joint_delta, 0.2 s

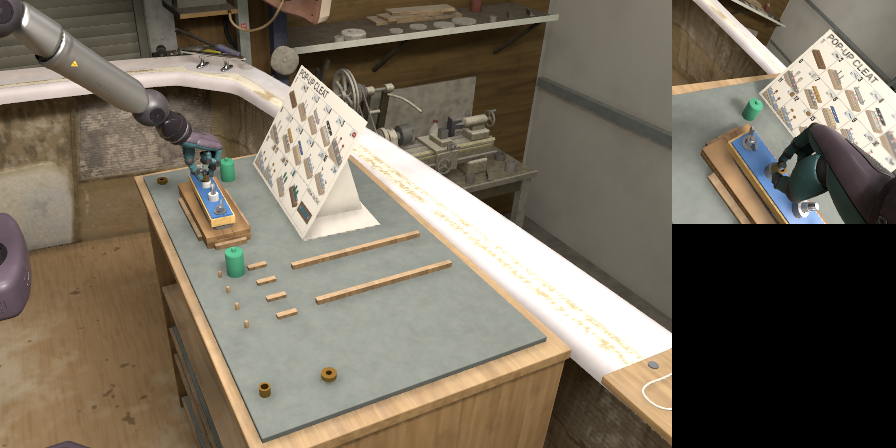R joints -29 28 -8 106 15 7 -10, 558 216 109, 4 2 -100, 94 33 5, 6, tips 16 32 124, 16 61 126, 7 45 63, -10 43 56, -22 42 51. Torso joints 706. Base. Camera 266 -1140 792, 36 77 -52, 91 -42 0

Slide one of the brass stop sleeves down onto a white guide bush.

R500502501500500499500494t500508498i501491497m500500500r500500500l501499501
